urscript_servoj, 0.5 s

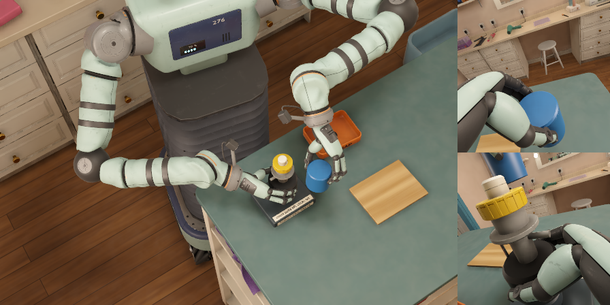R joints 48 37 -52 108 -146 34 -101, 474 59 95, -16 89 -42, 99 17 0, 62, tips 12 3 104, 17 77 105, 4 79 105. L joints 97 60 -73 112 87 -94 146, 560 110 237, 24 -38 -89, -85 -52 0, 47, tips 13 -8 105, 15 -68 105, 2 -67 105. Torso joints 242. Camera 1239 -251 1565, -51 12 -85, 34 94 -7
servoj([0.8320, 0.6540, -0.9022, 1.8895, -2.5508, 0.5897, -1.7671]) # right
rq_move(57) # right
set_thumb([0.012, 0.003, 0.104]) # right
set_index([0.017, 0.077, 0.105]) # right
set_middle([0.004, 0.079, 0.105]) # right
servoj([1.6964, 1.0559, -1.2704, 1.9611, 1.5123, -1.6373, 2.5526]) # left
rq_move(107) # left
set_thumb([0.013, -0.008, 0.105]) # left
set_index([0.015, -0.068, 0.105]) # left
set_middle([0.002, -0.067, 0.105]) # left
set_torso([0.242])

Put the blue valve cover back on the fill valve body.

servoj([0.8354, 0.6530, -0.9036, 1.8867, -2.5491, 0.5917, -1.7674]) # right
rq_move(105) # right
set_thumb([0.017, 0.054, 0.088]) # right
set_index([0.017, 0.042, 0.099]) # right
set_middle([0.004, 0.058, 0.102]) # right
servoj([1.8525, 1.0197, -1.2870, 2.1713, 1.6829, -1.7832, 2.7965]) # left
rq_move(153) # left
set_thumb([0.015, -0.055, 0.087]) # left
set_index([0.017, -0.036, 0.095]) # left
set_middle([0.003, -0.048, 0.099]) # left
